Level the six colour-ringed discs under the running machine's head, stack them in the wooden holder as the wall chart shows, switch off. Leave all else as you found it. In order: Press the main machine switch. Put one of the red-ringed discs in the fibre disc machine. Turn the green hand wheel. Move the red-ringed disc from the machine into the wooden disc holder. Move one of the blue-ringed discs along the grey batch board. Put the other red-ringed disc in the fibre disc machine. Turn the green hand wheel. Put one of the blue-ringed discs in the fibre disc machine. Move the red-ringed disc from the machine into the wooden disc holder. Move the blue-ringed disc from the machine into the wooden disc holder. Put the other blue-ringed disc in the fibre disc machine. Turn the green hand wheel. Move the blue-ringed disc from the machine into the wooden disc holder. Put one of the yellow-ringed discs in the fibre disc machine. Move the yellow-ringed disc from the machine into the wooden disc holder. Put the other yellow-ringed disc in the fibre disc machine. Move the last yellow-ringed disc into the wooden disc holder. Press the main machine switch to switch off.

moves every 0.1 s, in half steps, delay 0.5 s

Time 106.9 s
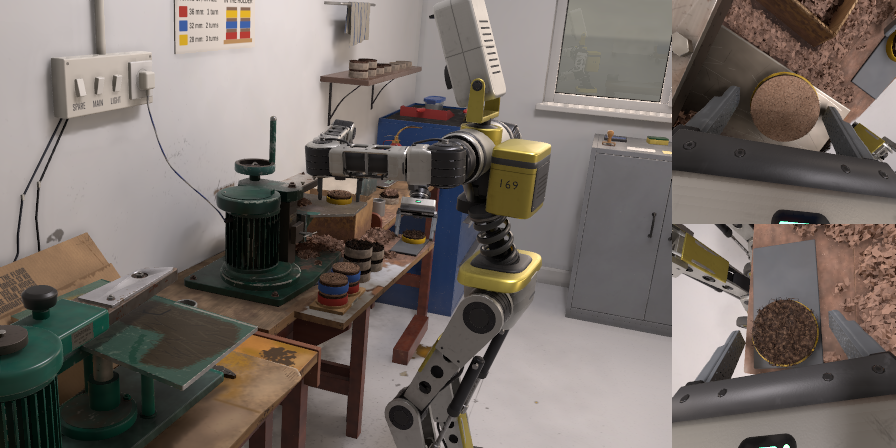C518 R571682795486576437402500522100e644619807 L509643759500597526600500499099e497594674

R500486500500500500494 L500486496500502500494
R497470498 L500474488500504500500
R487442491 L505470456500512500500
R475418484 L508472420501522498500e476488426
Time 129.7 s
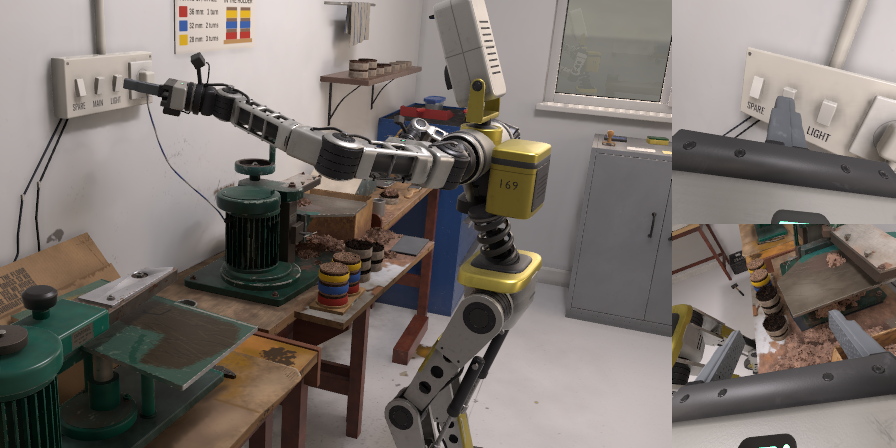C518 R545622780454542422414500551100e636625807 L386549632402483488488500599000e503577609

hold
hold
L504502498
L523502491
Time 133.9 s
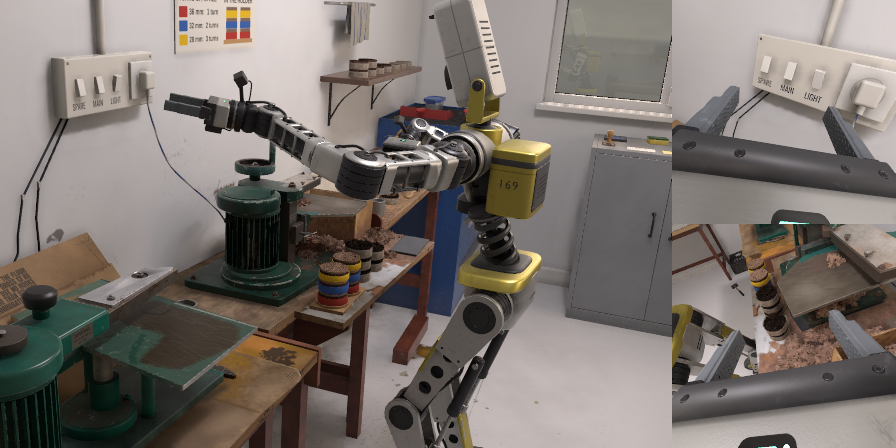C518 R545622780454542422414500551100e636625807 L412559635402483488488500599100e516584591

done
